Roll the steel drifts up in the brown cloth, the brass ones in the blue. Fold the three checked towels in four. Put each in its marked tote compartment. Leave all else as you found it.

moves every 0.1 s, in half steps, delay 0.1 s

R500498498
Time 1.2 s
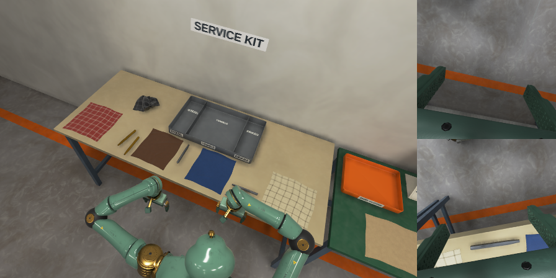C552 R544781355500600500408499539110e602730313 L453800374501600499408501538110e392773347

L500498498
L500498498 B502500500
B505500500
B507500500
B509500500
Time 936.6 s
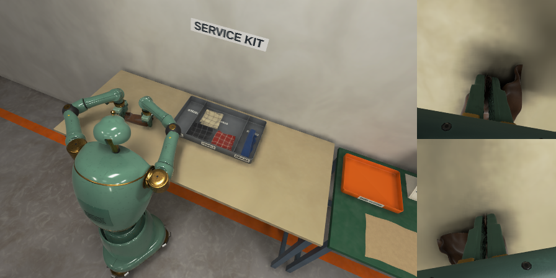C552 R420820529500600500471500404005e467768474 L371821544500600500529500596008e307774511

R498492498 L500490498
R498490498 L502488498
R500488500 L502486498
R498488500 L500486498
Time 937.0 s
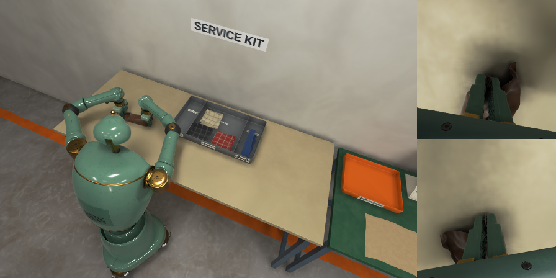C552 R419819529500600500471500404005e466767474 L371819544500600500529500596008e307774511

R498488498 L500488498500502500500
R500490498 L500492498
L500494498
R500494498
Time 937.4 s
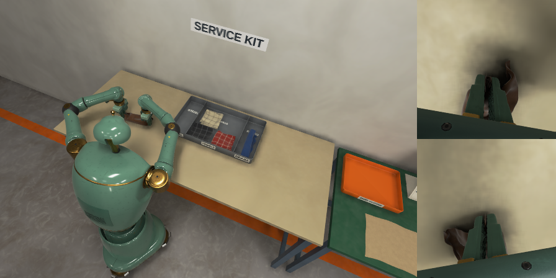C552 R419817529500600500471500404005e465766474 L371818544500600500530500595007e307773511

hold
hold
hold
R500490498 L500490498
R498484498 L500484498
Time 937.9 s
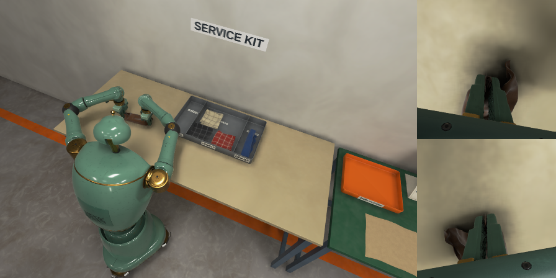C552 R419817529500600500471500404005e465766474 L371818544500600500530500595008e307772511

R498480498 L501480496
R500480498 L501478496
R500482500 L500478498
R498482500 L500482498
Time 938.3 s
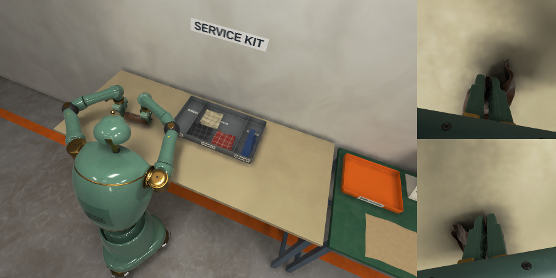C552 R419813529500600500471500404005e465764474 L371814544500600500530500595007e308771511

R498488498 L500488498
hold
R500496498
hold
hold
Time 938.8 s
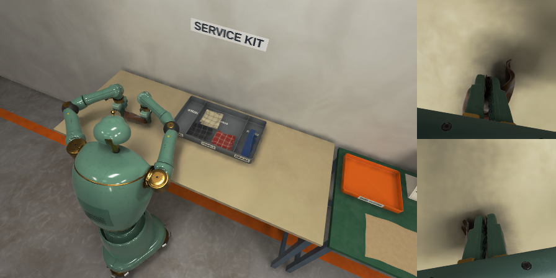C552 R419812530500600500471500404005e464763474 L372812544500600500530500595007e308769511

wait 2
R506496501502492498500 L504496485500490500500
R512496504502482498500 L506496473498480498500
R514494504502478498500 L509494467498478498500
R511494506502478498500 L509494467498478498500
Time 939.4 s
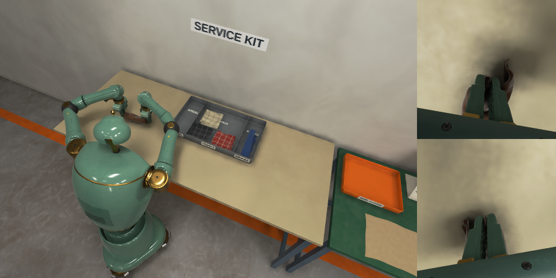C552 R420812530501600501477501403005e465764474 L372812541501600499523500597007e307769511

R511496506502478498500 L509494467498478498500
R512496504504478499500 L509494467498478498500
R512494504504478499500 L509494467496478497500
R511494506502478498500 L509494467496478497500
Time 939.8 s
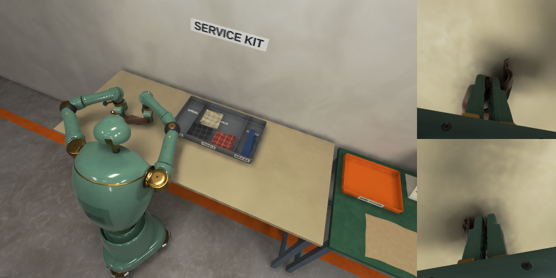C552 R423811532502600503494503400005e466765474 L374812535502600499506501600007e306767510

R511494506502478498500 L509496469498478498500
R513494506505476497500 L511496469498478498500
R515496508505476497500 L519494471496476497500
R516496513505478497500 L528494474497476495500
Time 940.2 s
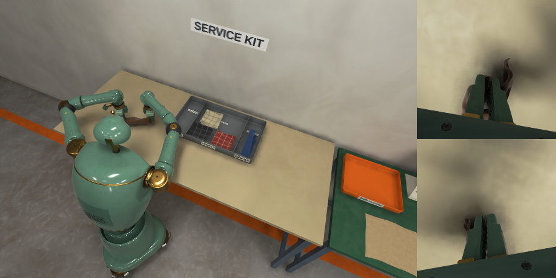C552 R425811533503600506511505401005e468766474 L376811528504600497489503599007e305765509

R518496515507478495500 L532496475497476495500
R518496513507476495500 L532496477497476495500
R516496513507476495500 L532496477497478493500
R516496513507476495500 L534496477497478493500
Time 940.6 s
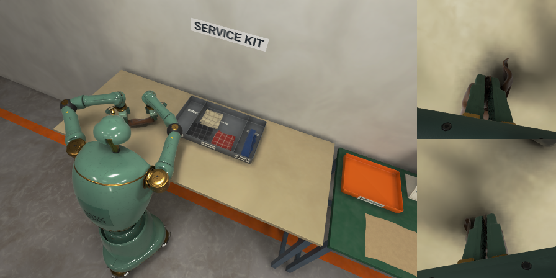C552 R429811537505599510528508404005e469768474 L383811523507600496471506596007e308763510

R516496513507478495500 L534496477497476493500
R516496513507478495500e511500498 L534496477497476495500
R516494515507476497500 L532496477497476495500
R516494515507476497500 L532496477497476493500
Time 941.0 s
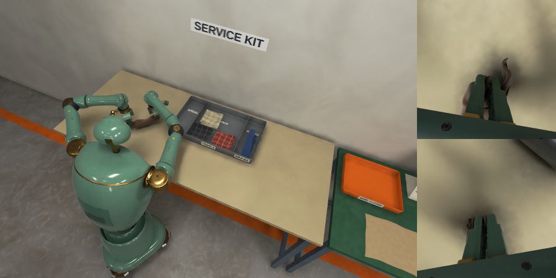C552 R433811540507598516545511411005e471769473 L390811518512599495455510589007e312762512

R516496513507478495500 L532496477497476493500
R516496515509478495500 L534494479499476494500
R518496517509478495500 L539494486499478494500
R519496519509480497500 L544496491499478494500
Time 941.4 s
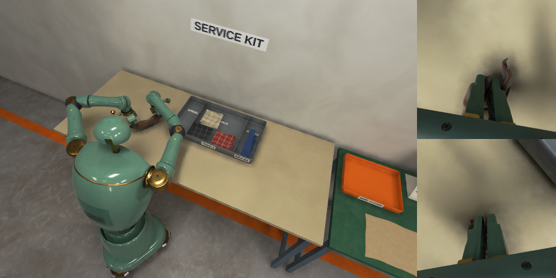C552 R437810543507597522560514421005e473771473 L398811514516599496440513579007e316760513

R519496519509480497500 L545496497499478494500
R519496519509480495500 L545496497501478492500
R517496519511480496500 L545496497501478492500
R517496519511480498500 L545496495501480492500
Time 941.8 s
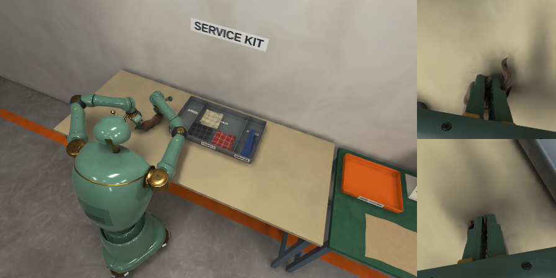C552 R441810548506596529571516432005e475773473 L407811513521598498428517568007e324759515

R517494519509480497500 L547494497501480494500
R517494521509480497500 L547494497501478494500
R517496521511480498500 L545494497499478492500
R517496519511482498500 L541496496499480492500
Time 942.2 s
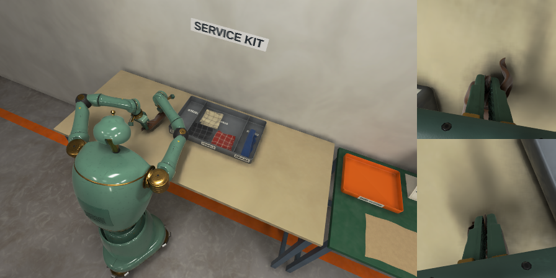C552 R445810553503593536581518445005e478775472 L418810512525597502419520555007e332757516

R511496510507488497500 L525496496501488494500
L509496497
hold
R498496498
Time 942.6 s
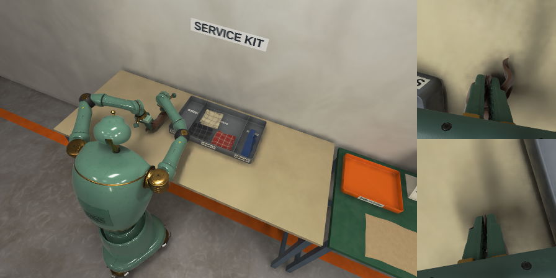C552 R448810556502592540586519453005e479776471 L424810512528596504415523547007e336756516

hold
hold
R498494498
hold
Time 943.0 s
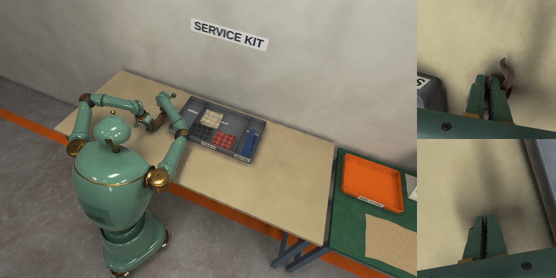C552 R448810556502592540586519453005e479776471 L424810512528596504415523547007e336756516

hold
R499496496
hold
L498496498
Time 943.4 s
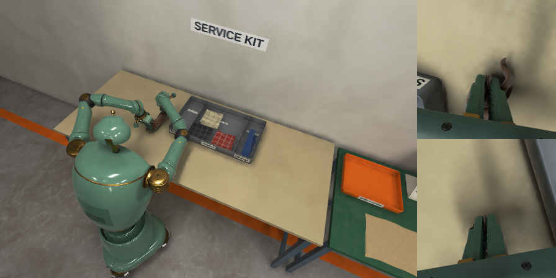C552 R447809555502592540586519453005e479776471 L424810512528596504415523547007e336756516

hold
hold
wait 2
R505482507502498500500 L509482506500496498500
R512466516506496501500 L519466511500494498500
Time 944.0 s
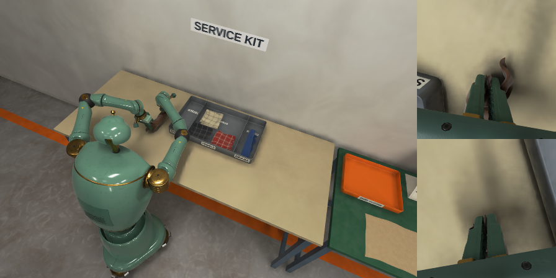C552 R448810555502592540586519453005e480776471 L424810512528596504415523547007e336756516

R513458518508496499500 L520460513502494498500
R514460516506496499500 L520460513503496496500
R514462516506496499500 L520460513503496496500
R513460518508496499500 L522462514501494496500
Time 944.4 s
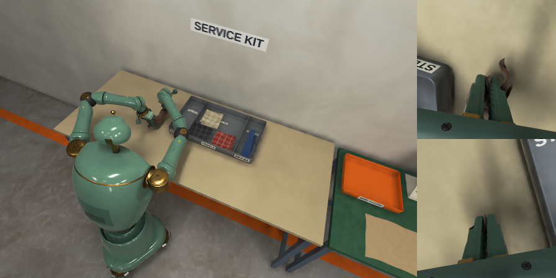C552 R451802559501590543587520456005e478773472 L428803515529595506413524544007e339752515

R515460519508498499500 L522462514501494496500
R518464517506498499500 L522462514503496496500
R528474515506496499500 L535474512503496496500
R545486511 L549488508500496498500
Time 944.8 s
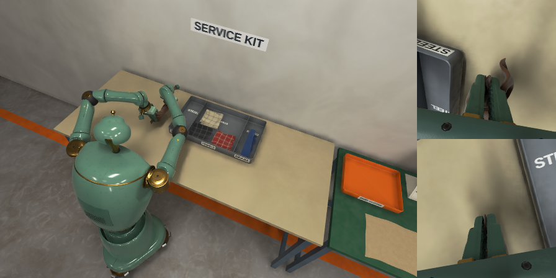C552 R454795564501588548588522458005e476769472 L433796519531595508413525541007e343749514

R555494509504498501500 L558494507
R553492508504498499500 L558494507500498498500
R553492508 L556492507501498496500
R551492510504498499500 L556492507501498496500
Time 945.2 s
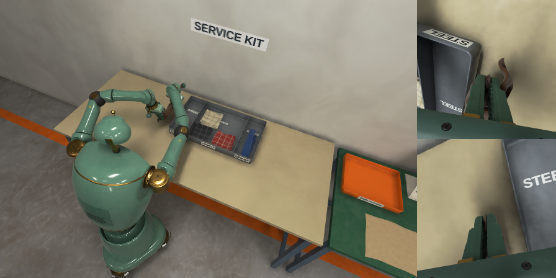C552 R465793566500587550589523461005e479768471 L445794521532595508412526539007e355749513

R551492510506498499500 L558492507500496498500
R551492508 L556494507
R549496500 L551498498
R544502491502500498500 L544502491
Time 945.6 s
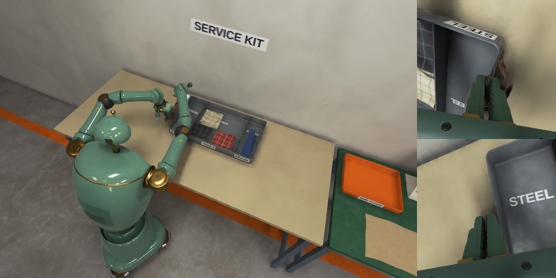C552 R477793568500585552590523462005e480767471 L457793523532594508411527537007e368750510

R543504486504500501500 L543504486
R543504486 L543504485
R543504486e533504485 L543504485
R541504486502500500500 L543504486
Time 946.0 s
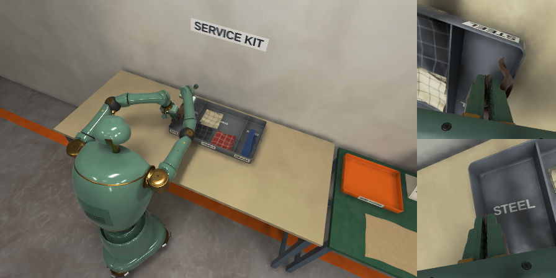C552 R486794566500585553590524462005e487770468 L467795521532594508411527537007e378752506

R541504484 L543504486
R541506486 L541506486
R526514490 L526516490
R511524494 L511524494
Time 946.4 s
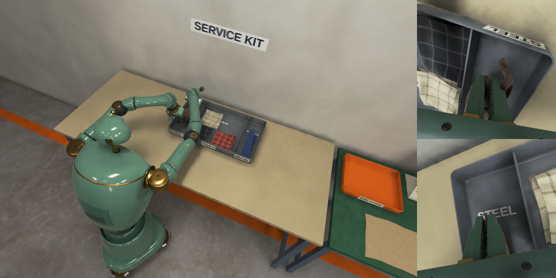C552 R496796564500584554590524462005e494771465 L476797518532594508411527537007e388754500

R505530497498500500500 L505528497500500500500
R505530497 L505530497500500502500
R503530496498498500500 L505530497e509508497
R503526496 L503528496e506508499
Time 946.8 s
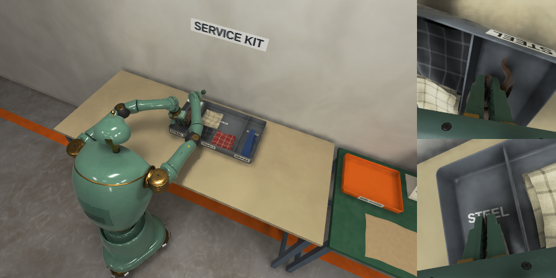C552 R498803563500585553589523462005e495775464 L479803518531595508411526537007e390758500

R503514496 L501514496500500500500e504508501
R501502496500500498500
hold
hold
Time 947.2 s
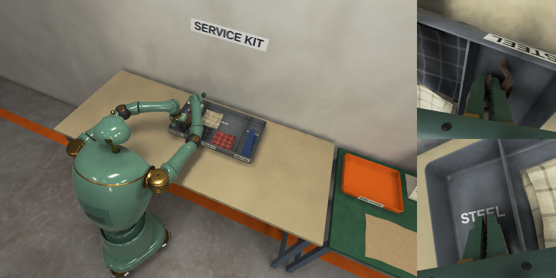C552 R499807563501585552590522462005e496777464 L479808517531595507411526537007e391760500

hold
hold
hold
hold
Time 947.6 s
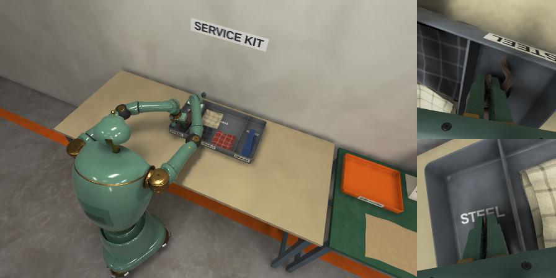C552 R499807563501585552590522462005e496777464 L479808517531595508411526537007e391759500

hold
L498496498
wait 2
R498498498 L498500498
R498504498 L498506498500500500500
R500510498498500500500 L500510498
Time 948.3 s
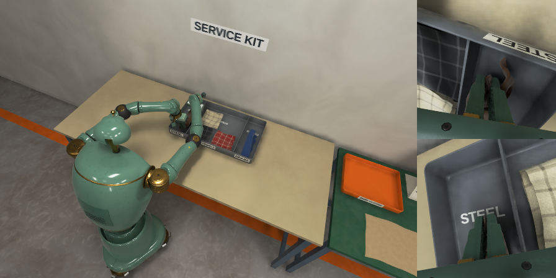C552 R498807563501585552590522462005e496777464 L479808517531595508411526537007e391760500

R500512498 L500510498
R498510498498498500500 L498510498498502502500
R498510498498498498500 L498510498
R496508499 L496510497
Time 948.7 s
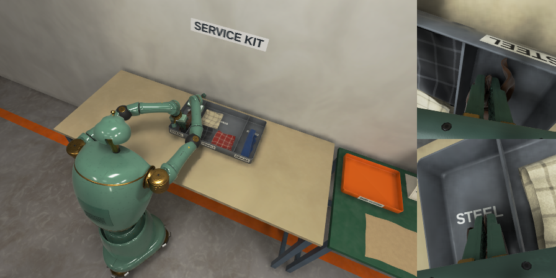C552 R499811563501586551590521462005e495778464 L479811517530595506411526538007e392762500

R490506500 L490506500
R486504502 L485504504
R483502503 L485504504
R485502504 L486504502
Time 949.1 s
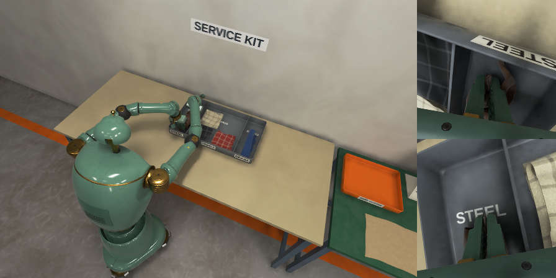C552 R497813563501586550590521462005e494779465 L478814518530595506411526538007e390763501

R486502502 L486504502
R486502502 L483502503
R483502503500500500500 L483502503
R481502503498500500500 L483502503
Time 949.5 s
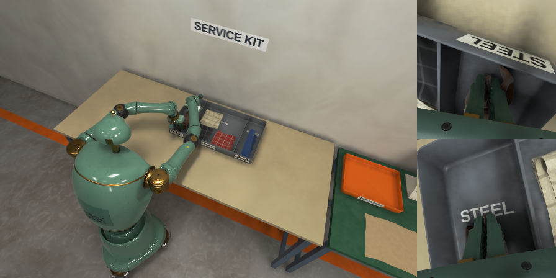C552 R494814564502586550590521462005e493780466 L474815519530595506411526538007e387763504

R483502503 L483502503500500502500
R485502504498500500500 L483502505
R483504503498498498500 L483504503502500502500
R485502504498498498500 L483504503
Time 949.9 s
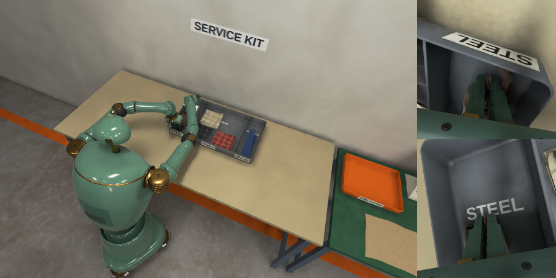C552 R490815566502587549590520462005e489780467 L471816520529595506411525538007e384763506

R488502502498500500500 L488502502
R489502502498500500500 L491502503
R491502503 L491502503
R491502503 L491502503
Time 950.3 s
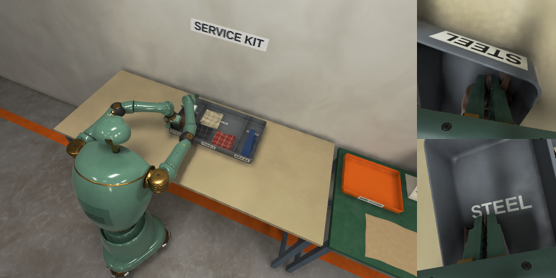C552 R488816567502588548591518462005e486779469 L469817521529595507411524538007e381763507

R492502501498500498500 L492502501
R494502499 L494500501
R496498499
L498498498
